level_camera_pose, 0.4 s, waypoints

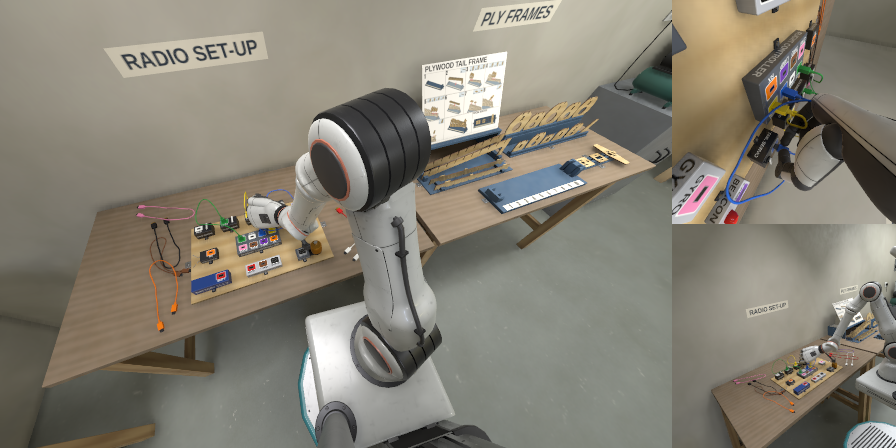R -249 656 559, -10 47 88, -97 14 -18, 0, tips 20 50 157, 26 76 157, 9 64 89, -14 62 79, -31 60 72. Base. Camera 714, 0 81 59, 100 0 0
R438664390490547588403514482000t500500500i500500500m500500500r500500500l500500500 B500500500

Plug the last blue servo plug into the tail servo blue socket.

R438665390492547588402514484000t508529483i504479487l501500500
